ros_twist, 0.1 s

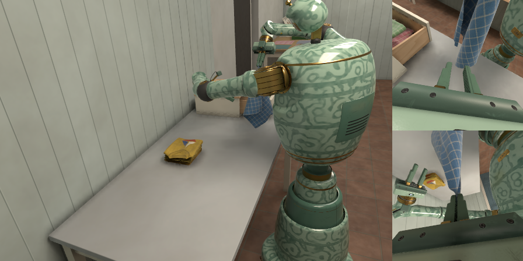R 435 -27 1174, -32 59 -74, -88 -48 0, 2. L 522 96 994, -43 -70 -57, -85 53 -1, 26. Base. Camera -762 970 1558, 81 -40 -43, -48 -87 -9

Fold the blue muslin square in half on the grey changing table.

right_twist: {linear: {x: 0.000, y: 0.000, z: 0.000}, angular: {x: 0.00, y: 0.00, z: 0.00}}
right_gripper: {position: 0.005}
left_twist: {linear: {x: 0.011, y: -0.104, z: -0.011}, angular: {x: -0.03, y: 0.01, z: -0.41}}
left_gripper: {position: 0.026}
cmd_vel: {linear: {x: 0.000, y: 0.000}, angular: {z: 0.00}}
